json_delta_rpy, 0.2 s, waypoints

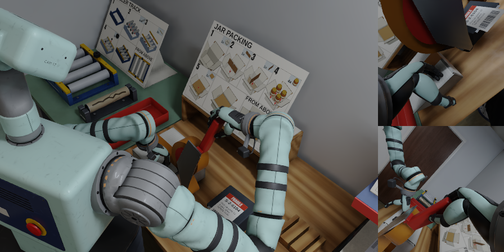R 378 -235 353, 12 50 -86, 36 78 51, 17, tips 17 21 105, 18 51 106, 4 52 105. L 336 -61 138, -32 14 -94, -85 39 35, 56, tips 13 -5 105, 18 -74 105, 4 -73 106. Base. Camera -361 -507 1084, 67 31 -68, 43 -90 0

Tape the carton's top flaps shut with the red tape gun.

{"right": {"position": {"x": 12.5, "y": 29.6, "z": 6.2}, "rotation": {"roll": -7.4, "pitch": 4.0, "yaw": -0.2}, "grip": 0.03, "thumb": {"thumb_x": 1.0, "thumb_y": 32.8, "thumb_z": -14.0}, "index": {"index_x": -0.7, "index_y": -13.9, "index_z": -5.1}, "middle": {"middle_x": 0.1, "middle_y": -5.5, "middle_z": -2.3}}, "left": {"position": {"x": -1.0, "y": 1.0, "z": -3.9}, "rotation": {"roll": 0.4, "pitch": 0.6, "yaw": 0.0}, "grip": 0.72, "thumb": {"thumb_x": -0.2, "thumb_y": 0.5, "thumb_z": 0.0}, "index": {"index_x": -1.0, "index_y": -3.0, "index_z": -1.0}, "middle": {"middle_x": 0.0, "middle_y": -0.1, "middle_z": 0.0}}, "base": {"forward": -0.2, "left": 0.0, "turn_left": 0.0}}
